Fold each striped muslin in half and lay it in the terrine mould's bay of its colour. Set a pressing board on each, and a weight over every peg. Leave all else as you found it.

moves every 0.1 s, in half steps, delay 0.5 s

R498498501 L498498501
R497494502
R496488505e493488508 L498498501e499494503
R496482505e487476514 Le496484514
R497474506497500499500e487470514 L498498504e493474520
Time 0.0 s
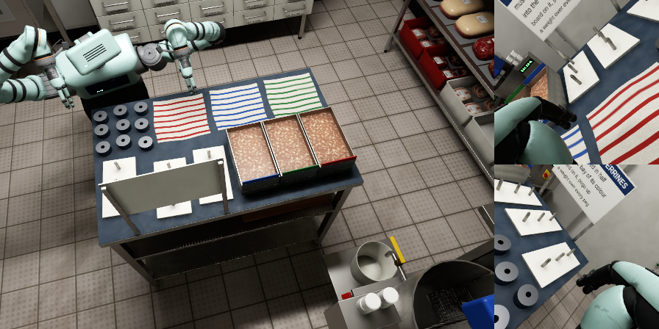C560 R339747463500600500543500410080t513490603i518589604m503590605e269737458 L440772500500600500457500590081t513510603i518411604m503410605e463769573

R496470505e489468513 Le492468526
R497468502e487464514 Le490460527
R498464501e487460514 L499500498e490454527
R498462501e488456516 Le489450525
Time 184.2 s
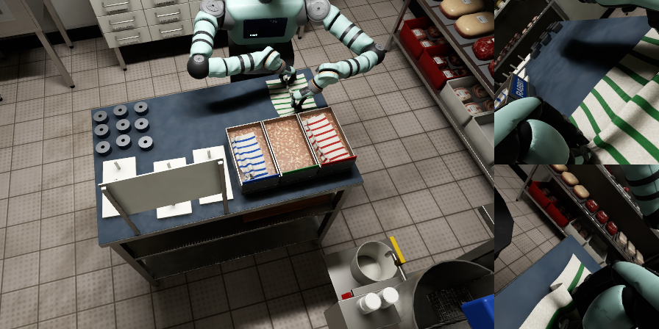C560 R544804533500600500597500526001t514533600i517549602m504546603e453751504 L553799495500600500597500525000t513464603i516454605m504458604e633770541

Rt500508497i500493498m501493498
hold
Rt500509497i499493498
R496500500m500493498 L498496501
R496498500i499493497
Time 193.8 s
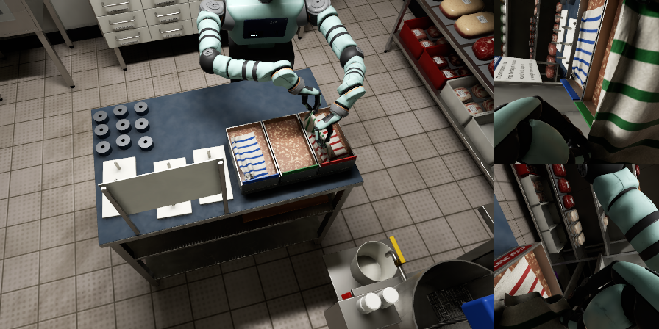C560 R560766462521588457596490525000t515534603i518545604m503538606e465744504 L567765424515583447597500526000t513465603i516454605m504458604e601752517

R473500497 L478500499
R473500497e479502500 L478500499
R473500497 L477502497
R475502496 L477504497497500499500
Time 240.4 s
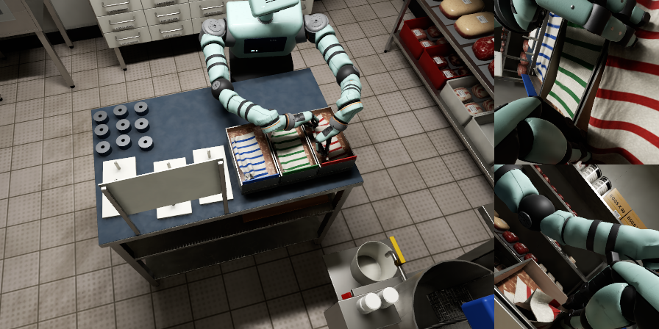C560 R563781457558580512578440521000t512533606i519542606m503542605e474778498 L572783426523591464596486525000t511464605i520458606m504457606e600769510

hold
R498496504500500500500
R498498504 L499498505
hold
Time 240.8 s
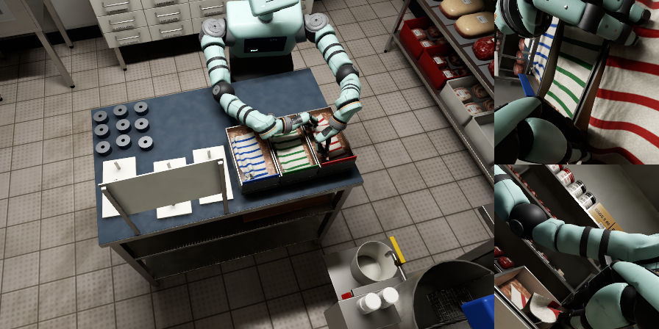C560 R563781457567572517569430519000t511533606i519542605m503542605e475783499 L572783426525590464595484525000t511464605i520458606m504457606e599768510

hold
hold
R499490505498502504500 L499492503
R500484504496506509500 L500486504
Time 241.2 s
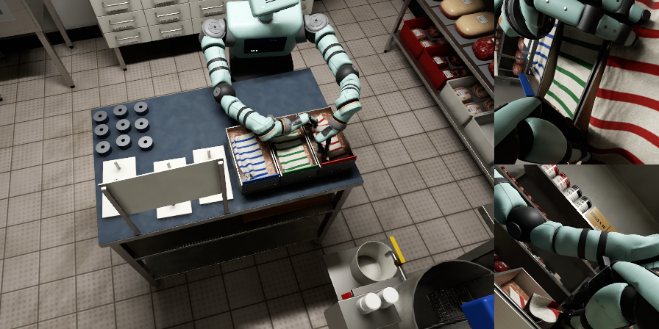C560 R563781457569570518568428518000t511533606i519542605m503542605e476784499 L572783426525590464595483525000t511464605i520458606m504457606e600768510

R501474506495508515500 L501480506499500503500
R505466509492510518500 L503474505499500505500
R504464507490512522500 L504470507498500504500
R504466507491512524500 L504470507497500502500
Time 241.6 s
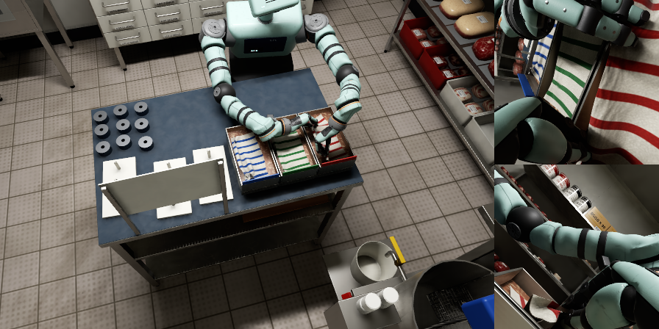C560 R563781457569570518568429518000t511533606i519542605m503542605e476784499 L572783426525590464595483525000t511464605i520458606m504457606e600769510

R504468507492510526500 L503468505496500505500
R504468507492508526500 L501466506496500505500
R504468507491508524500 L501466506495500503500
R504468507491508524500 L500466504493500504500
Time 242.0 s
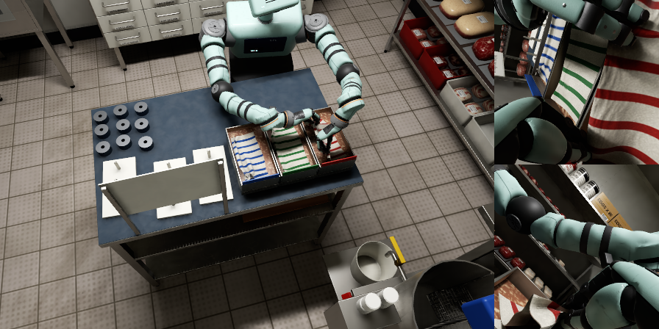C560 R564775457559581508579441516000t511533606i519542606m503542605e473777498 L573778427523590464596486525000t511464605i520458606m504457606e600766510

R499468505492508526500 L499464505493502504500
R496466505491508524500 L496462505493502504500
R490464503490508522500 L488460503493500504500
R483464503492508523500 L482460501491500505500
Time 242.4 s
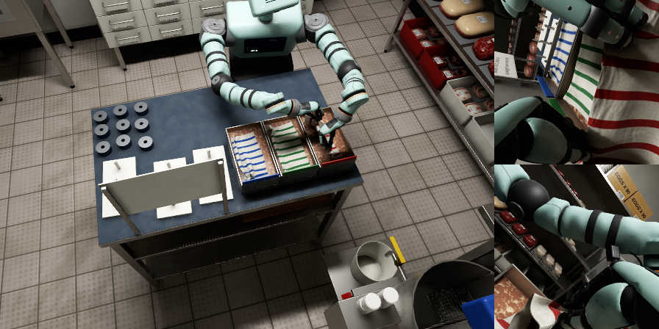C560 R565770458544590500589456514000t511533606i519542606m503542605e474769498 L573772427520590461596490526000t511464605i520458606m504457606e601764510

R480464502492508523500 L479460500491500505500
R479466500491506521500 L477462500491500505500
R472474500494506517500 L471472498491500505500
R466484497495506515500 L465484495491500505500
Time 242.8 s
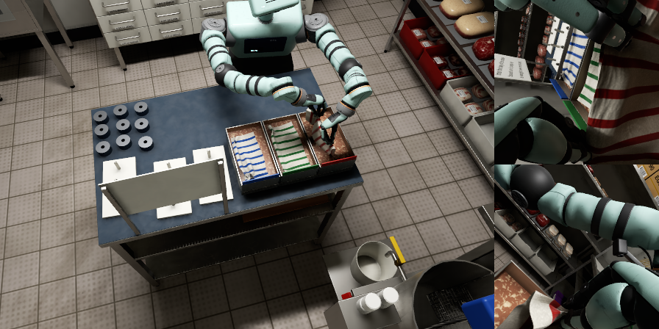C560 R564762457524596490597476510000t511533606i519542606m503542605e479754500 L572764427517588456597495525000t511464605i520458606m504458606e600760510

R459492493495504512500 L461492492493500504500
R457498493497502511500 L459496493495500503500
R457500493497502511500 L457500493493500504500
R459498493496502509500 L461500492494500506500
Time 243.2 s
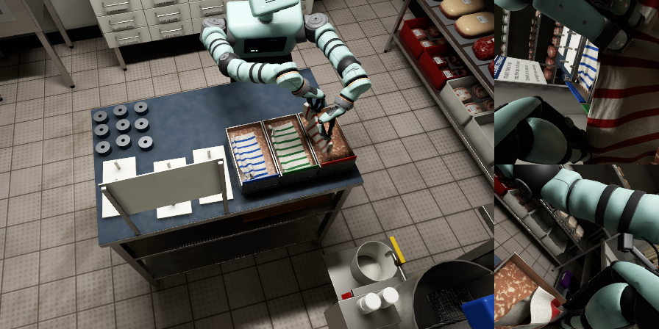C560 R560756457510598485599491506000t511533606i519542606m503542605e483747503 L568757426513586451597499526000t511464605i520458606m504458606e599758510

R468498497498502508500 L470498496496500505500
R478498499499502505500 L479498500497500502500
R489496502 L491498501
hold
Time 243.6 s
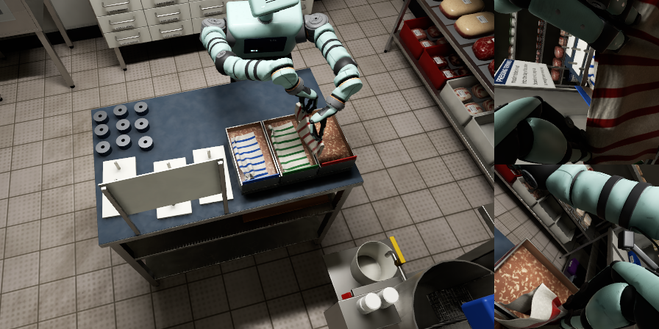C560 R551756454500598482600501503000t511533606i519542606m503542605e480744503 L559756424511584447597504526000t511464605i520458606m504458606e595758509

hold
hold
hold
hold
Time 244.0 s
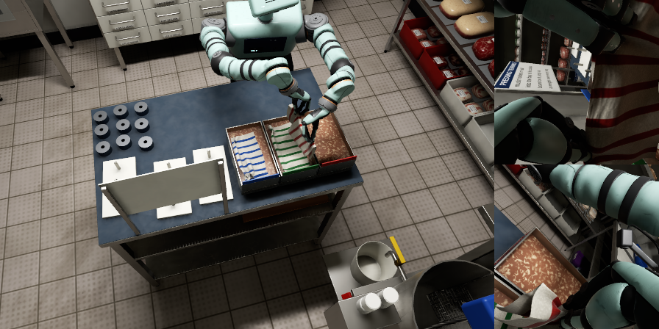C560 R545756452495598480600506502000t511533606i519542606m503542605e476744502 L554756422509583445596507526000t511464605i520458606m504458606e592759508

hold
hold
hold
R498502504 L498502504
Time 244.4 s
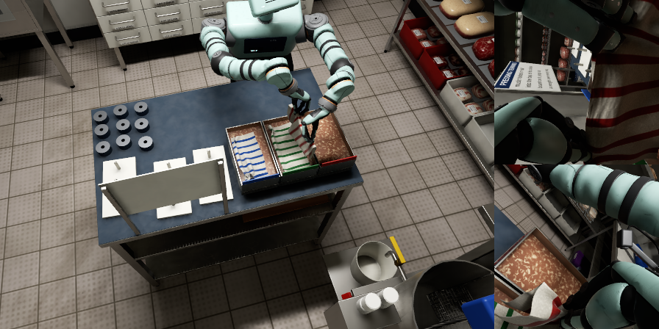C560 R545756452495598480600506502000t511533606i519542606m503542605e476744502 L554756422509583445596507526000t511464605i520458606m504458606e592759508

R498506504 L498506504
R498512504500502500500 L499512503
R498518504500504500500e494510494 L498518501
R498522504500504500500e490512494 L498522501
R499522503 L499522503503500501500
R501522502500502500500 L502522503
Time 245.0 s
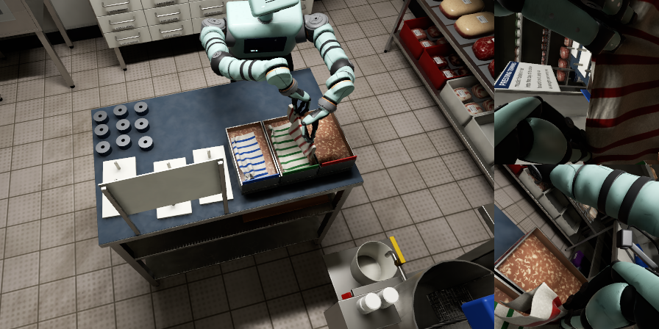C560 R545756452495598480600506502000t511533606i519542606m503542605e476744502 L553757422509583445596507526000t511464605i520458606m504458606e592759508

R505518504500504500500 L504520502501502502500
R511516507500504500500 L509516504
R516512507501502502500 L514512508501500502500
R517512509499502503500 L517508509502500503500
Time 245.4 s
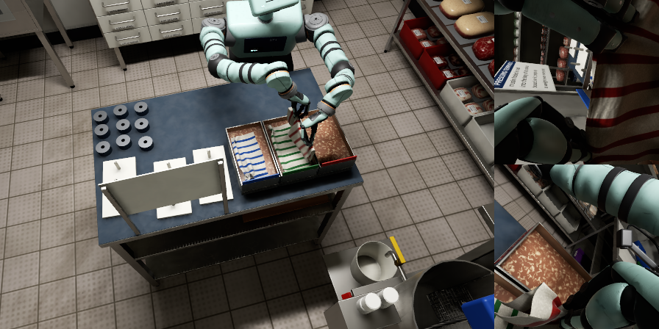C560 R545762452494598481600506499000t511533606i519542606m503542605e473747500 L553762422509583446596507526000t511464605i520458606m504458606e593763508

R517512509499502503500 L518510508502500503500
R517512509501504502500 L516510507502500503500
R517510509 L516510507
R518510508498502501500 L518510508501500502500
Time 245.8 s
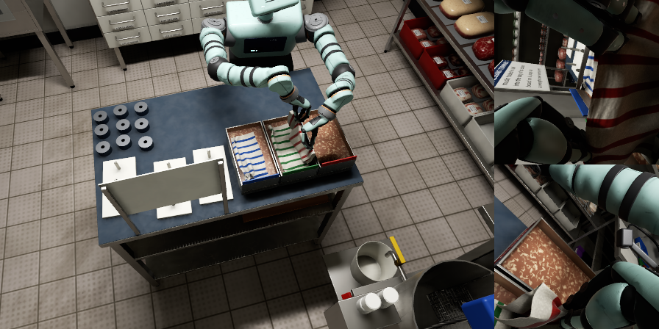C560 R548766453493598481600506497000t511533606i519542606m503542605e474749500 L555766422507584446596508525000t511464605i520458606m504458606e596767509

R519510510498502501500 L518508508502500503500
R519508510500502500500 L518508508502500503500
R518508508 L519508510502502503500
R519510510500502500500 L521510509502502503500
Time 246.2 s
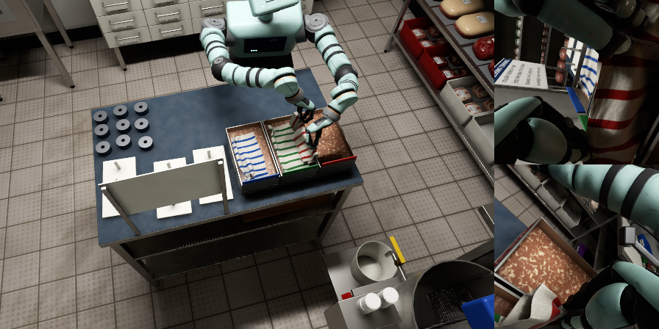C560 R551769454491598482600508495000t511533606i519542606m503542605e476750500 L559769423505585447596510525000t511464605i520458606m504458606e598769509

R519508510499504498500 L520510507504500502500
R522508510 L520508507504500502500
R519508510500502500500 L519506510502500503500
R519506510500502500500 L521506509502500503500
